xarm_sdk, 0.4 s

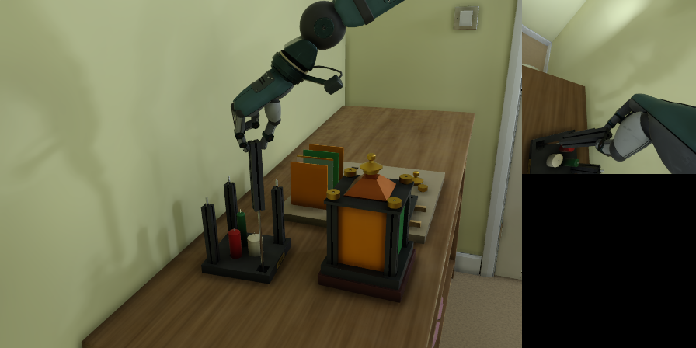R 727 -89 1068, 8 -28 -96, 97 23 2, 7, tips 15 31 124, 16 60 125, 7 45 63. Base. Camera 750 738 1353, -4 -92 -38, -100 6 -6
arm.set_servo_cartesian([727.3, -89.3, 1067.9, 179.0, 17.2, 103.2])
arm.set_gripper_position(58)
arm.move_thumb(15.4, 30.9, 123.8)
arm.move_index(16.2, 60.2, 125.1)
arm.move_middle(6.7, 44.7, 62.7)
base.move(0.0, 0.0, 0.0)

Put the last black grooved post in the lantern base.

arm.set_servo_cartesian([726.7, -90.0, 1057.7, 178.9, 16.5, 102.2])
arm.set_gripper_position(0)
arm.move_thumb(17.0, 44.2, 120.1)
arm.move_index(17.3, 49.0, 121.3)
arm.move_middle(6.7, 44.7, 62.6)
